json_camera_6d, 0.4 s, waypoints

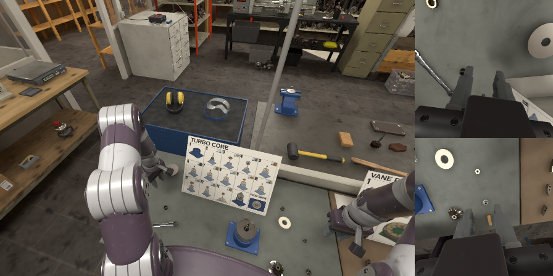R 417 318 620, 1 69 72, 96 19 -19, 32. L -227 201 865, 1 70 72, 57 -60 57, 34. Base. Camera 1760, 0 -70 -72
{"right": {"position": [0.417, 0.318, 0.620], "rotation": [0.274, -0.696, 0.664, 0.962, 0.193, -0.194], "gripper": 0.032}, "left": {"position": [-0.227, 0.201, 0.865], "rotation": [-0.825, -0.399, 0.400, 0.565, -0.597, 0.569], "gripper": 0.034}, "base": [0.000, 0.000, 0.000]}

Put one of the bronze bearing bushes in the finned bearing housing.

{"right": {"position": [0.416, 0.317, 0.620], "rotation": [0.274, -0.695, 0.665, 0.962, 0.193, -0.194], "gripper": 0.032}, "left": {"position": [-0.342, 0.197, 0.949], "rotation": [-0.956, -0.211, 0.204, 0.293, -0.690, 0.662], "gripper": 0.034}, "base": [0.000, 0.000, 0.000]}
